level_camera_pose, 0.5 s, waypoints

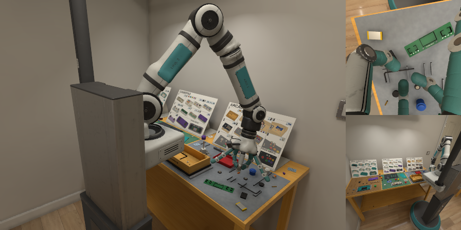R 288 500 771, -18 98 -13, 40 19 90, 26, tips 0 -21 133, 110 -35 132, 12 17 133, -12 17 133, -112 -36 130. Base. Camera 1465, 0 31 95, 100 -1 0
R572625443482598487540519590026t500500500i500500500m500500500r500500500l500500500 B500500500

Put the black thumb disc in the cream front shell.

R578626444485598490587518546026i503499497l498499498
